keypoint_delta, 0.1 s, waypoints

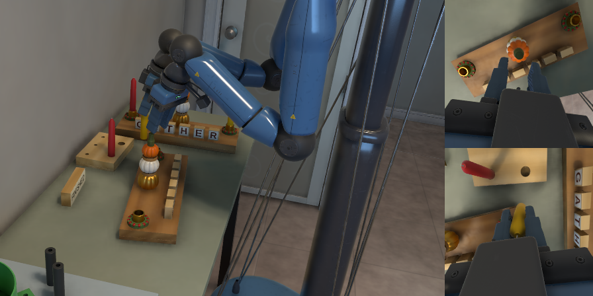R -163 637 1438, -31 95 3, 8 0 100, 20. L -103 575 1211, -26 95 18, 57 0 82, 31. Base. Camera 803, 5 46 89, 99 -11 0

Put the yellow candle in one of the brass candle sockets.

R541486488501501510499501487 L500501499500499502500500502 B500500500
